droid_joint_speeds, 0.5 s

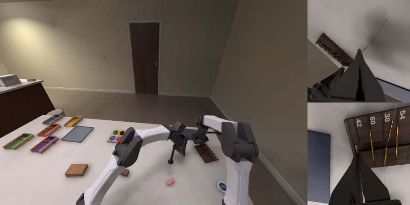R joints 2 27 90 60 89 -104, 469 -325 39, 5 2 -100, -96 -28 -5, 3. L joints 50 48 63 34 71 16, 371 -173 38, 9 -62 -78, 66 62 -42, 0. Camera -69 5 672, 87 5 -48, 5 -100 0

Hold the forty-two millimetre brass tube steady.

[0.23, -1.06, 1.23, -0.63, -0.10, 0.10, 0.98, 0.00, 0.00, 0.00, 0.00, 0.00, 0.00, 1.00]
